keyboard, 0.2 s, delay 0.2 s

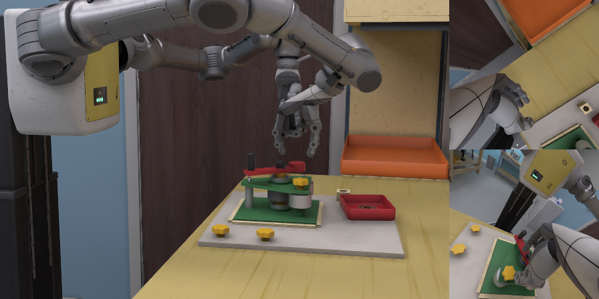R 154 240 1325, -1 100 1, -87 -1 49, 30, tips 13 18 134, 17 82 135, 7 46 77, -11 43 68. L 182 223 1679, -13 71 -70, -13 -71 -69, 30, tips 15 -27 135, 26 -74 136, 7 -74 135, -11 -43 71. Base. Camera 411, 0 18 98, 100 0 0

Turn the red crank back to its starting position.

R> a36 r1 w12 e14 x1 thumb -1 1 0 middle 0 0 1
